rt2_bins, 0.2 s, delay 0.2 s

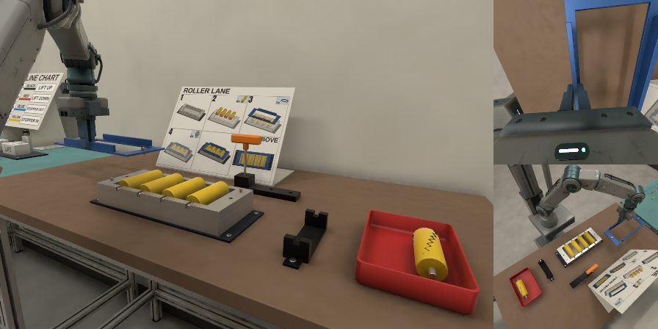R 534 343 104, -1 0 -100, 100 -8 -1, 8. Base. Camera -3 -352 239, 90 38 -24, 39 -92 2

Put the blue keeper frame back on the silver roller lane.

0 114 93 127 128 128 128 255 128 128 128
